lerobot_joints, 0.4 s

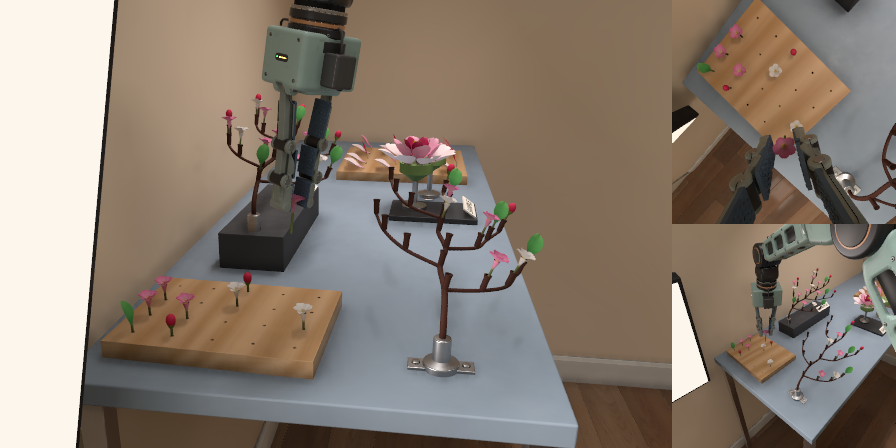R joints 13 36 0 78 4 59 17, 629 -124 204, 15 2 -99, -53 -84 -10, 25. Torso joints 403. Base. Camera 472 582 401, 14 -94 -31, -99 -15 1
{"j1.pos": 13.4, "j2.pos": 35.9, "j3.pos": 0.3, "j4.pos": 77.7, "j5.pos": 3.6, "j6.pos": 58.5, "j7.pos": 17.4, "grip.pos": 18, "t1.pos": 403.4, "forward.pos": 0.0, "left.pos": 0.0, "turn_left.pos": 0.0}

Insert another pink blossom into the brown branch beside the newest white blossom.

{"j1.pos": 16.9, "j2.pos": 24.5, "j3.pos": -3.4, "j4.pos": 90.4, "j5.pos": 8.1, "j6.pos": 56.6, "j7.pos": 26.1, "grip.pos": 17, "t1.pos": 403.4, "forward.pos": -0.1, "left.pos": -0.2, "turn_left.pos": 0.0}
